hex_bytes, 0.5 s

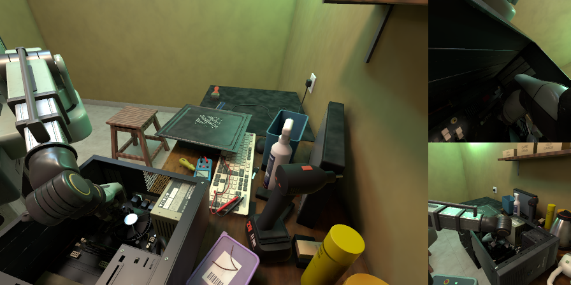R -262 494 340, 11 99 -1, -11 2 99, 0, tips 15 39 123, 16 57 124, 7 44 66, -10 42 59. Camera 523, 1 58 81, 100 -2 0

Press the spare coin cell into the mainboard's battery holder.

7F67F474480D8007FEEC27FA7C98057F483E80D7F78028418017FA82B
